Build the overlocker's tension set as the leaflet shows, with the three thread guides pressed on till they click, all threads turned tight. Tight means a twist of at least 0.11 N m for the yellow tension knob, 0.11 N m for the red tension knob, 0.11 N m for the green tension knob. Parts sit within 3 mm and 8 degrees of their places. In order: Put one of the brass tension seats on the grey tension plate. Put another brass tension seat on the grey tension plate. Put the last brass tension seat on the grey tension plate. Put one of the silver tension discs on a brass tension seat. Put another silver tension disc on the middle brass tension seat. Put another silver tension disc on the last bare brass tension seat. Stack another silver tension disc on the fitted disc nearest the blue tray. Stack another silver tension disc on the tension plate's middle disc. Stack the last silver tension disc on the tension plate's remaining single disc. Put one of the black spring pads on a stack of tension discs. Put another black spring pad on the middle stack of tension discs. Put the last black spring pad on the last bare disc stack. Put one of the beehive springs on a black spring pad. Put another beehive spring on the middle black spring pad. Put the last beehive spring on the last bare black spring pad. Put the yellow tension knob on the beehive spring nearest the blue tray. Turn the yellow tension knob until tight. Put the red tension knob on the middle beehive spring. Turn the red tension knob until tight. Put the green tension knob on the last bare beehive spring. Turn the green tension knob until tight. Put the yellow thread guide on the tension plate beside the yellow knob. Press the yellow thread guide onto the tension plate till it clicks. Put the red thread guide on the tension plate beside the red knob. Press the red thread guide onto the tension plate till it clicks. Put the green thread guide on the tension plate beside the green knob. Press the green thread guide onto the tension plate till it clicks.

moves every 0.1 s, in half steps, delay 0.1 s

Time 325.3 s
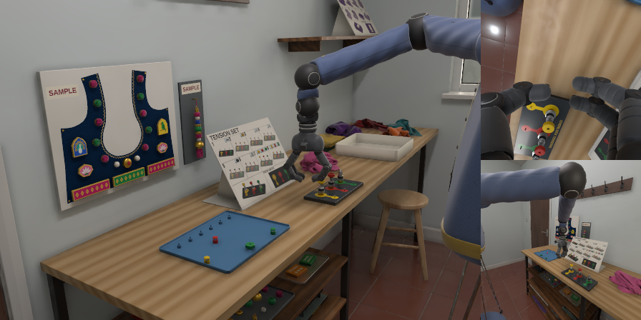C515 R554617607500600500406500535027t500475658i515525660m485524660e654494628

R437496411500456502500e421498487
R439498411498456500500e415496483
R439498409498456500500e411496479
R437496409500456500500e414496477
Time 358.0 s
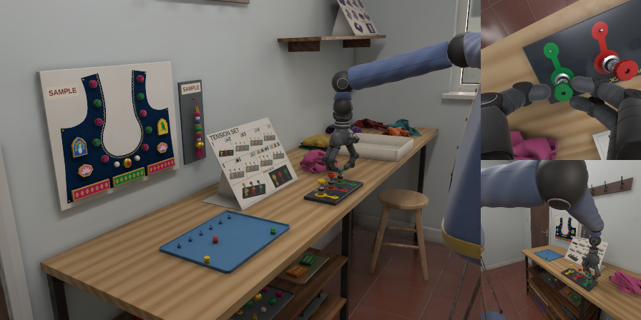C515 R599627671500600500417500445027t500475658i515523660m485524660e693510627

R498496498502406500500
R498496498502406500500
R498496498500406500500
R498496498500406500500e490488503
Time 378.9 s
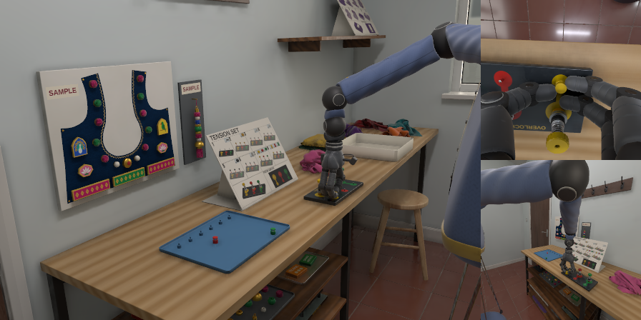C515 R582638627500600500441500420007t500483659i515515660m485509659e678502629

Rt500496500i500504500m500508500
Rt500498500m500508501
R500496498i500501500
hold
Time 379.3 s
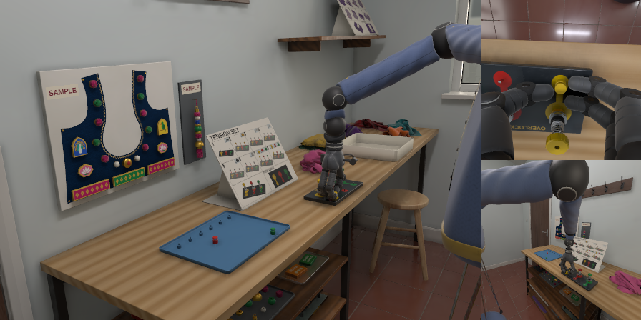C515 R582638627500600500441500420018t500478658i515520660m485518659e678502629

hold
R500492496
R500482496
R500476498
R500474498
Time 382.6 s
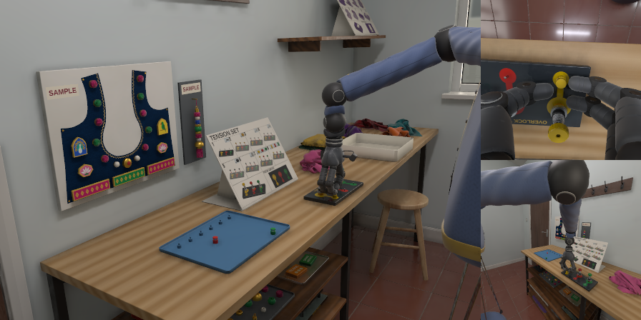C515 R582635628500600500440500420019t500478661i515520660m485519660e680504629

R500512498
hold
hold
hold
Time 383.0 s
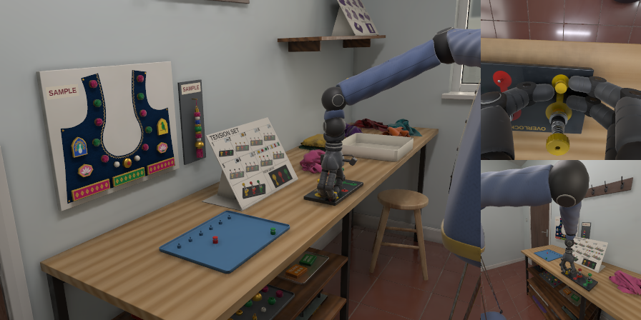C515 R582638628500600500441500420018t500479658i515520660m485519660e679506629

Rt500505500i500495500m500495500
hold
Ri500495500m500495500
Rt500499500i500495500m500495500
Rt500498500i500500499m500495500
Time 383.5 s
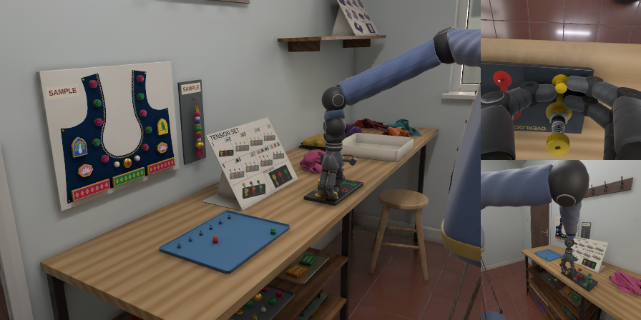C515 R582638628500600500441500420010t500483659i515516660m485515660e680506629

Ri500500499m500495500
Rm500495500
Rt500502499i500498499m500500499
hold
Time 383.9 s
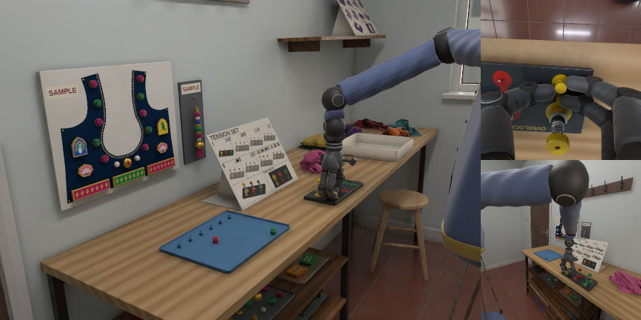C515 R582638628500600500441500420008t500481659i515516660m485509660e679506629

R500494496i500497500m500502500
R500492496
R500490498
Rt500502500
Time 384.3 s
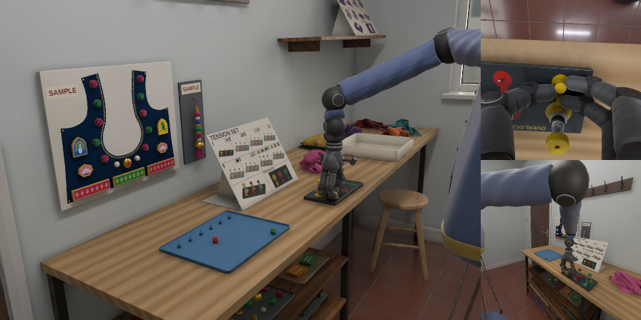C515 R582638628500600500440500420007t500482658i515515661m485510659e680506629

Ri500497498m500499500
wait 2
Rt500501500i500499499
Rt500499500i500500501m500501500
Rt500498500i500502500m500502500
Rt500497500i500503500m500504500
Rt500496499i500504499m500505500
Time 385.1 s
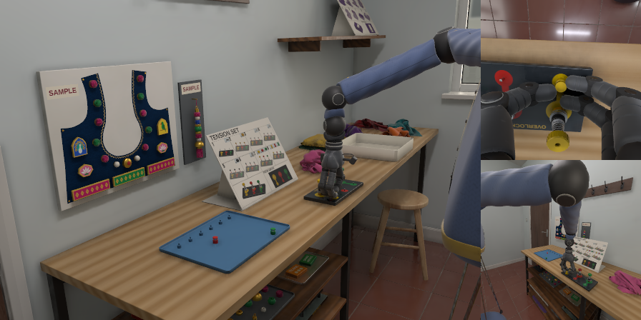C515 R582637628500600500440500420008t500482659i515516662m485510660e680506629

Ri500504499m500508500
Rt500499500
Ri500501499
hold
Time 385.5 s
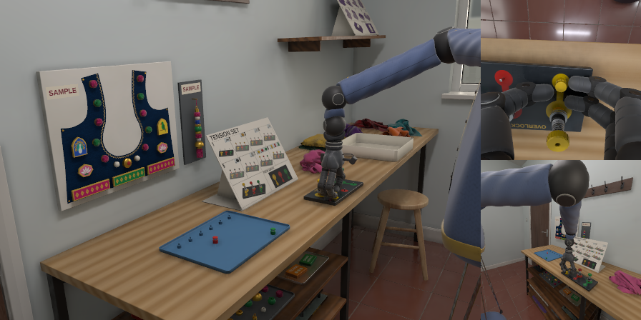C515 R582637628500600500441500420018t500478658i515520661m485517660e680506629

hold
R500488496
R500474496
R498456496e504482498
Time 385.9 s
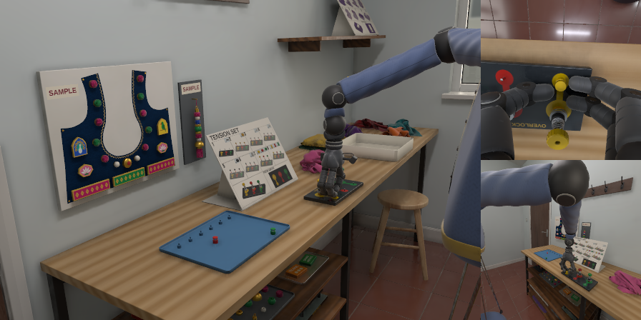C515 R582636628500600500441500420018t500479659i515520660m485519660e680505629

R493442491e500472498
R478440480
R457446466
R436460451
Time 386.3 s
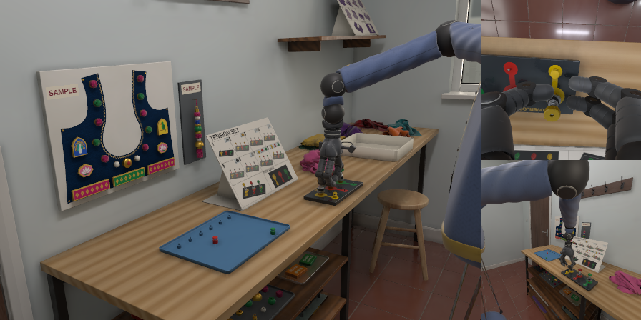C515 R578625625499600501441500420018t500479659i515520660m485519660e680500628

R423474439
R415484435e408490500
R415490433e402488496
R415492433
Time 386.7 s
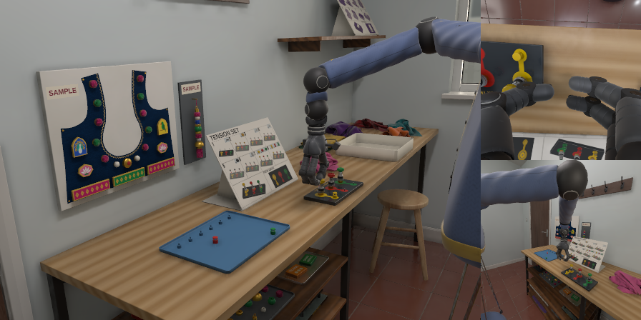C515 R564620614500600500441500420018t500479659i515520660m485519660e663497629

R415496433
R413496433
R415498431e401502482
R413498433e401502478
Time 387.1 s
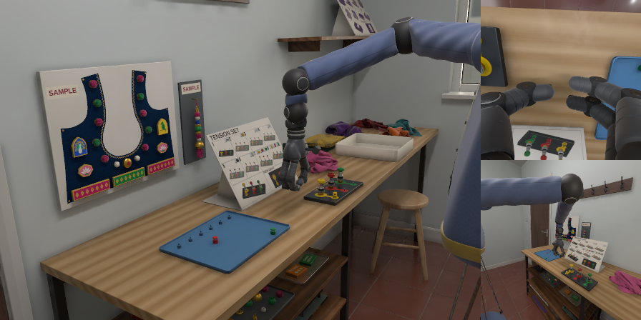C515 R542620598500600500440500420018t500479659i515520660m485519660e641497626

R413496433e408506476
R415496433e410504473
R415496433
R415496433
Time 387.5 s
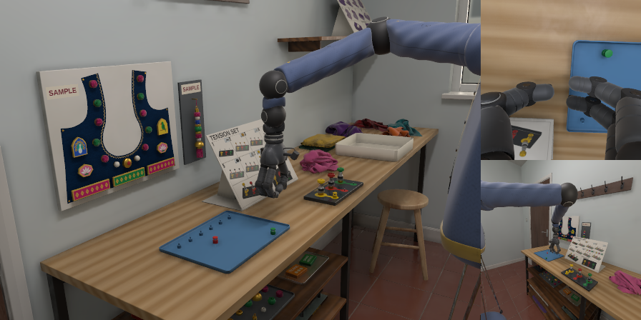C515 R523619584500600500440500420018t500479659i515520660m485519660e619496621

R415498433e407504458
R415498433e404474448
R413498433e402476442
R413500433e410500444
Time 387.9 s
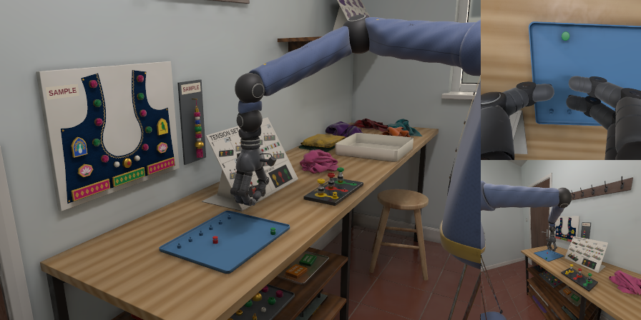C515 R504620569500600500440500420018t500479659i515520660m485519660e598494611

R415504433e418518447
R419512435e422524445
R425522440e428528446
R436528451e438532451
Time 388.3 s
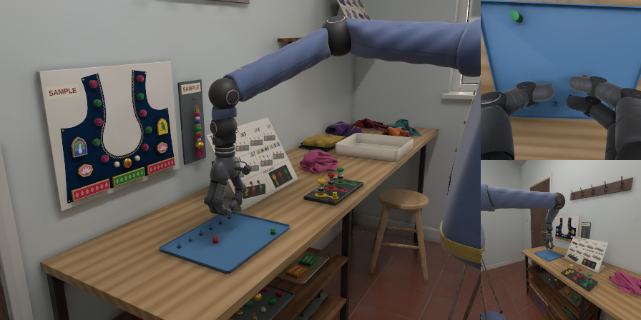C515 R485622555500600500440500420018t500479659i515520660m485519660e578495598

R453534462e451534460
R472536474
R487530487
R494520496
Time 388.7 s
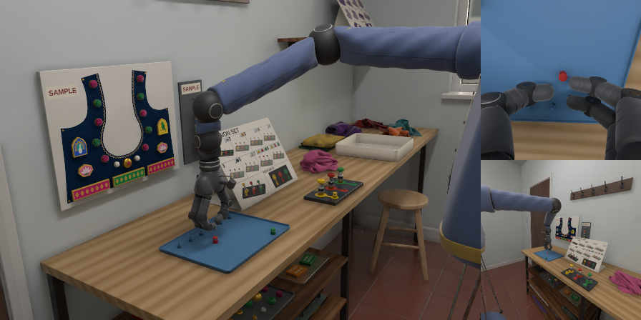C515 R476630548500600500440500420018t500479659i515520660m485519660e567501589

R500508496
hold
hold
hold
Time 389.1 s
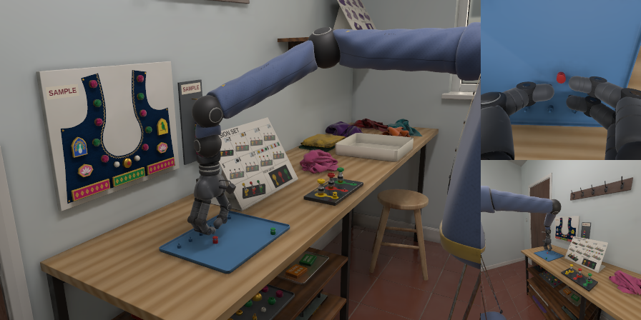C515 R475632548500600500440500420018t500479659i515520660m485519660e567504588

R500518498500498500500
R500536498
R500540498
R498530498
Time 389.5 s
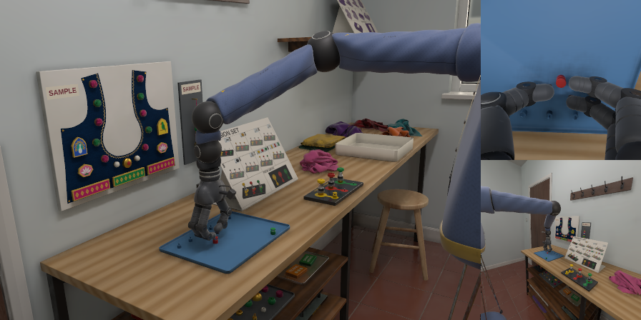C515 R475637548500600500441500419018t500479659i515520660m485519660e566506588

R500516498
hold
hold
hold
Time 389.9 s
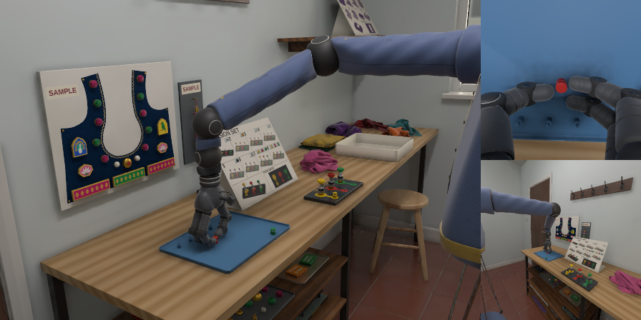C515 R475641548500600500441500419018t500479659i515520660m485519660e566510587

Rt500505500i500496500m500496500
Rt500506500i500495500
Ri500495500m500496500
Rt500504500i500495500m500496500
Rt500498500i500501500m500496501
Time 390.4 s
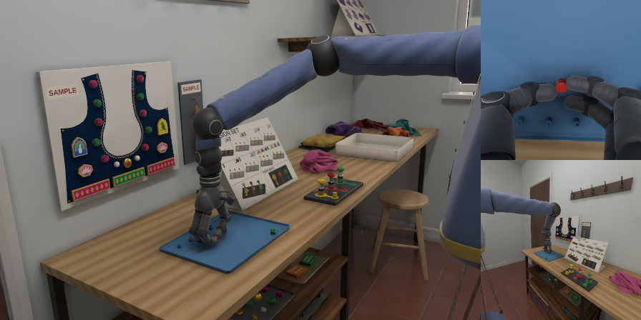C515 R475641548500600500441500419010t500483659i515517660m485516660e566510587

Ri500501500m500496501
Rm500495500
Rm500495500
Rt500503499i500498499m500499499
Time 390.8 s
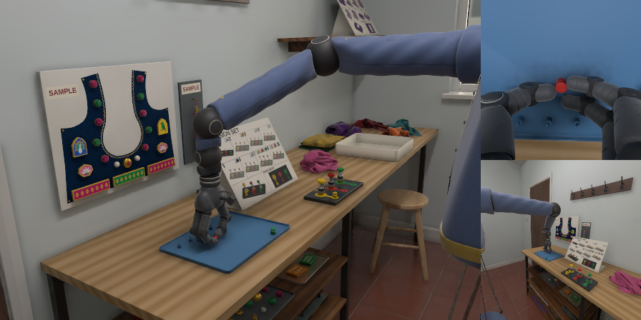C515 R475641548500600500441500419009t500482659i515517661m485511660e566510587

Rt500504499i500497499m500500499
Rt500506500i500495500m500498500
Rt500501499i500499499m500498500
R500496498i500498498
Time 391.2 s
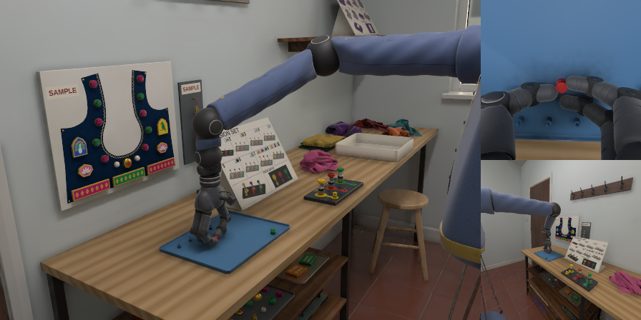C515 R475641548500600500441500419005t500485659i515516661m485509660e566510587

R500486498t500500498m500499499
R500474498t500503499i500496499m500498499e500484500
R502460498e502474500
R504448500
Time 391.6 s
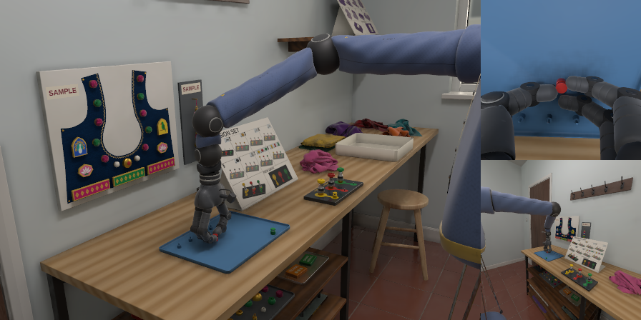C515 R475639548500600500441500419005t500484658i515516660m485507659e566507588

R517440511
R532436523
R553446540
R568458554e564470551
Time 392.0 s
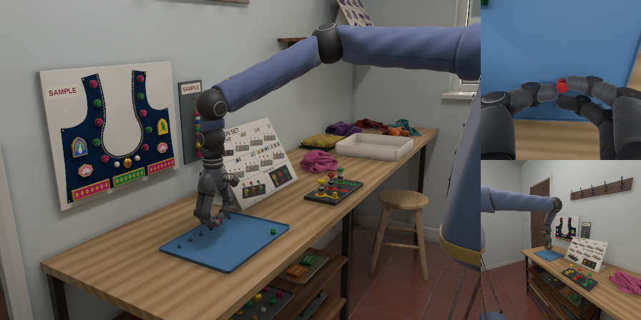C515 R479626551499600500441500419003t500485658i515516661m485506659e571499592

R579476563e574478556
R581486565e576488554
R583496563e580494553
R583496563
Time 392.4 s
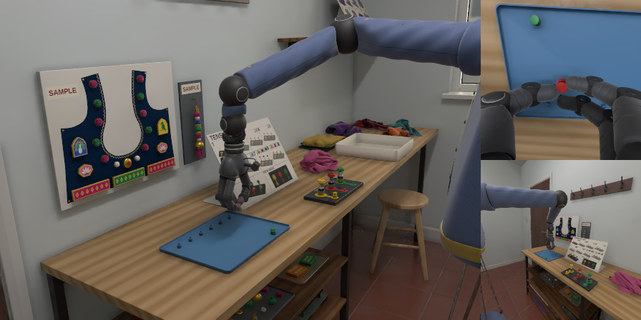C515 R496620564499600500441500419003t500485658i515516661m485505659e588494604

R583498565
R583496565
R583496565500502498500e581498537
R583498565e582496533
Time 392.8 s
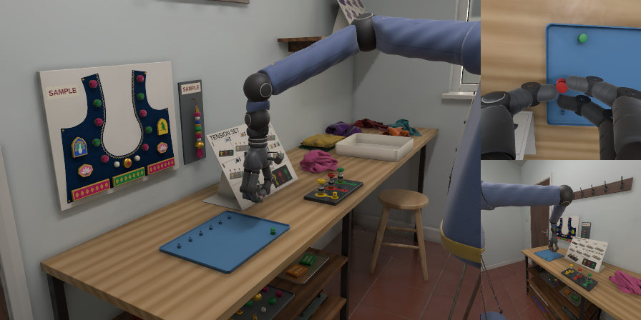C515 R512620577499600500441500419003t500485658i515516661m485505659e607493615

R581498565e586496531
R581498565e590500529
R583496565e588504525
R583496565e592506524
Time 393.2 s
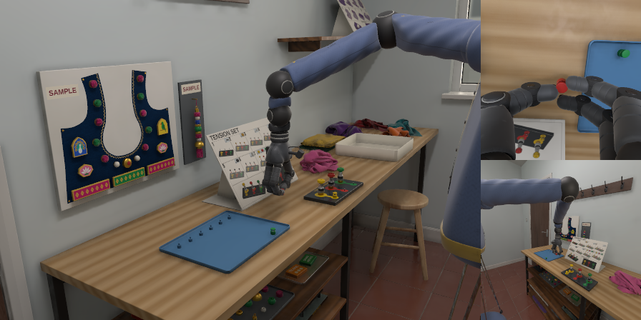C515 R532620594499600500441500420003t500485658i515516661m485505659e627491623

R583498565e593502520
R583498565e591504515
R583496565e589504511
R583496563e590508509
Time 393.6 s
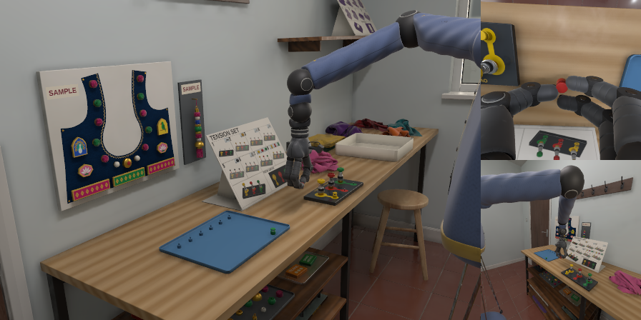C515 R551620609499600500441500420003t500485658i515516661m485505659e648492627

R583498563e584506505
R581498565e584508503
R581496565e584508499
R581496565e581510497
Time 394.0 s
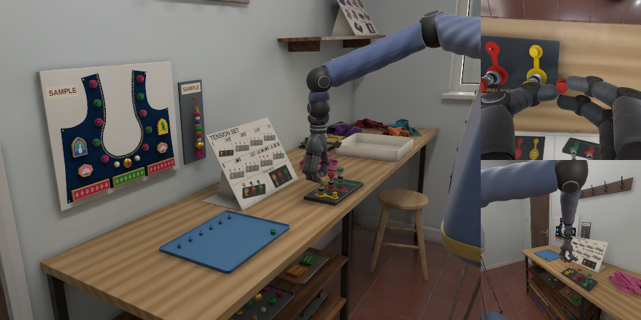C515 R569620624499600500441500420003t500485658i515516661m485505659e669493628

R579498561e577510494
R573496558
R562498549
R549500538
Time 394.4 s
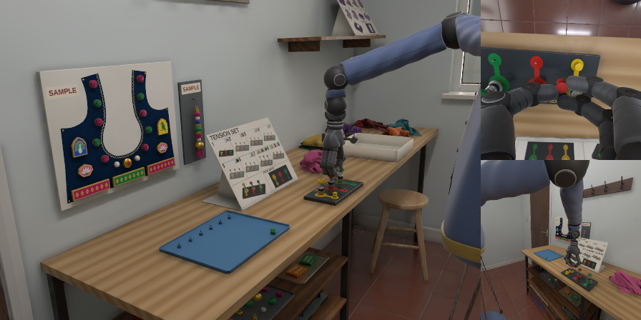C515 R586621638499600500441499419003t500485658i515516661m485505659e686494627

R534504525
R521506516
R509502507
hold
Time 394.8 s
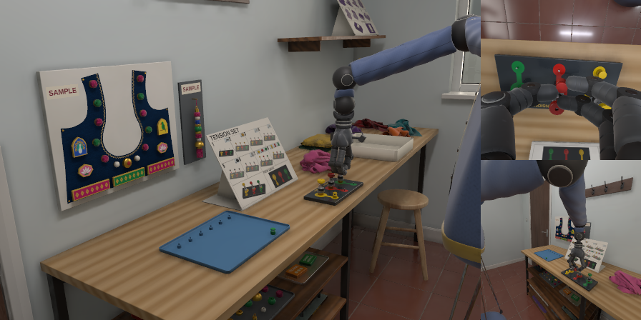C515 R594622645500600500441500420003t500485658i515516661m485505659e693496626

hold
hold
hold
R502514496e492502503
R502530496e492504503
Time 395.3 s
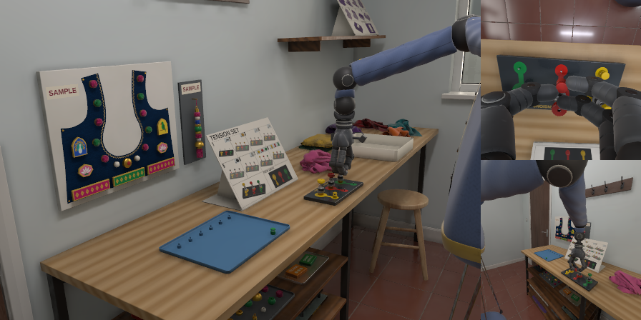C515 R595622646500600500441500420003t500485658i515516661m485505659e693496626

R502542496e486518505
R502546498e496532504
R500538498e496534504
R500528496e502532502
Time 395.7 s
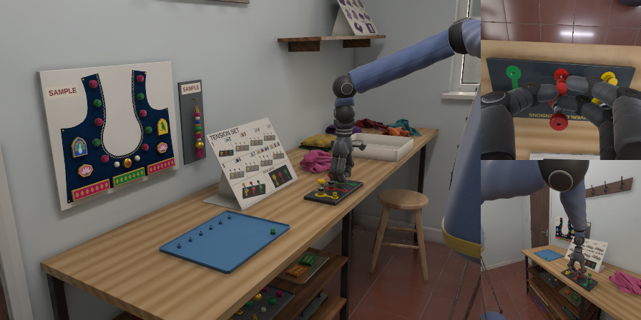C515 R595630645500600500441500420003t500485658i515516661m485505659e691499627

R500514498
R500508496t500501499i500496497
R498504496
R500504496
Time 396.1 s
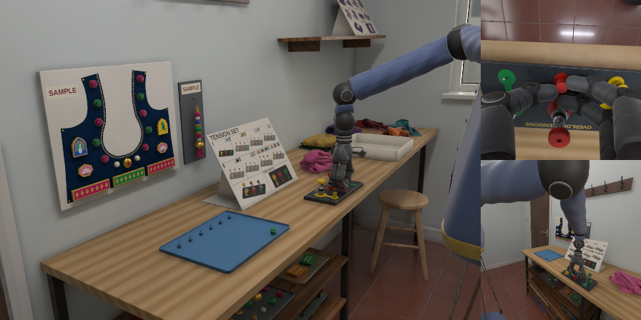C515 R595636646500600500441500420003t500485658i515516660m485505659e691503627

R500506498
R500506498
hold
hold
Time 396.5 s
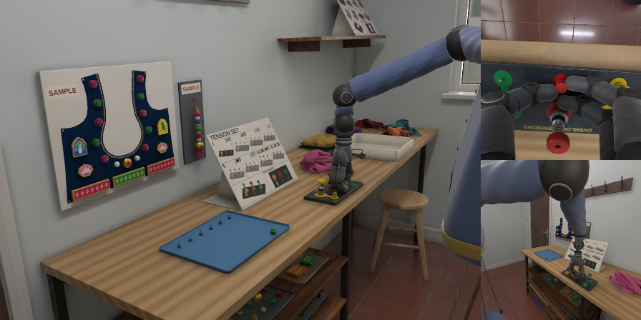C515 R595638645500600500441500420004t500484658i515515659m485505659e690504627

Rt500502500i500498499
Rt500501500i500499500
Rt500499500i500501500m500501500
Rt500497500i500502500m500503500
Rt500496500i500503500m500504500
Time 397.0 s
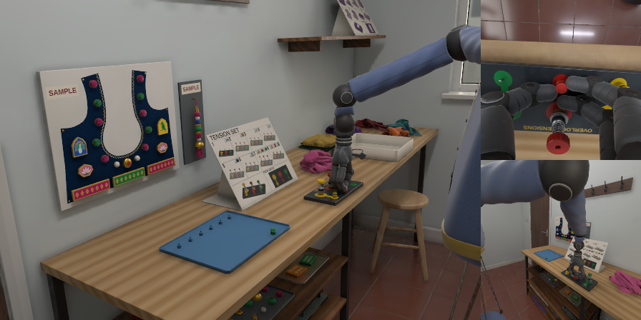C515 R595638645500600500441500420005t500483658i515516660m485506659e690504627

R500498498t500495500i500504500m500505500
Rt500497500i500504500m500511501
Rt500499500i500501500m500510501
hold
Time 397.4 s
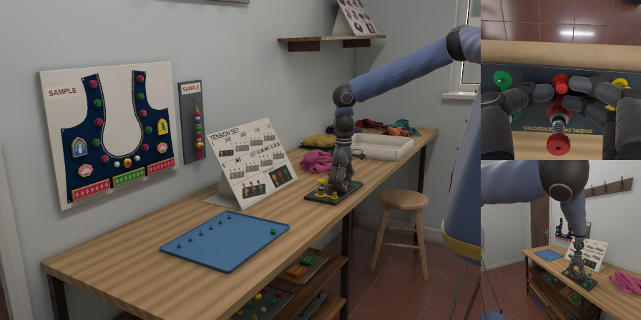C515 R595638646500600500441500420016t500479658i515520660m485514659e690504627

hold
R500494496
R500486496m500501500
R500478498
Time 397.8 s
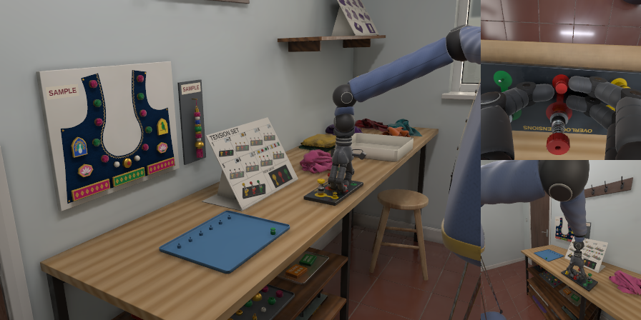C515 R595638645500600500441500420018t500479658i515520659m485519660e690504627

R500474498
R500474496
R499482488
R498490480
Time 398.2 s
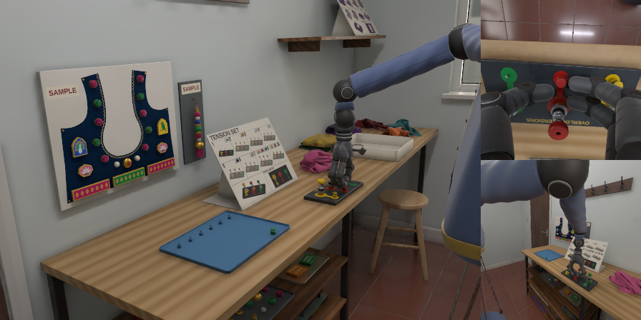C515 R595634645500600500441500420018t500479658i515520659m485519660e692503627

R498496478
R498500480
R497504486
R499506492
